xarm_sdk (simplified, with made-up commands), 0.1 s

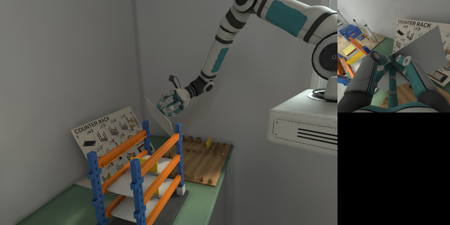R 682 75 1128, 34 86 -38, 21 -46 -86, 14, tips 0 -16 144, 9 -2 146, 9 10 145, -12 10 144, -11 -3 146. Base. Camera -13 699 1368, 69 -67 -26, -71 -71 -5
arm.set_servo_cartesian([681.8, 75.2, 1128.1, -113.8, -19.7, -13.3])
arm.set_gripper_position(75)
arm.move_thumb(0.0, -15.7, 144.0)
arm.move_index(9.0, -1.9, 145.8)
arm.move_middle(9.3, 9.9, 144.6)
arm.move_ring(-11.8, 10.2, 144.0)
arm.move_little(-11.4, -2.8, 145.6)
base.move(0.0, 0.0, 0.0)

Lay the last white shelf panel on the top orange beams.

arm.set_servo_cartesian([643.8, 116.1, 1155.4, -124.5, -24.2, 7.2])
arm.set_gripper_position(0)
arm.move_thumb(0.0, -2.5, 135.7)
arm.move_index(-19.0, -0.9, 124.8)
arm.move_middle(-8.7, -2.1, 131.6)
arm.move_ring(8.2, 2.2, 132.0)
arm.move_little(14.6, -5.8, 128.6)
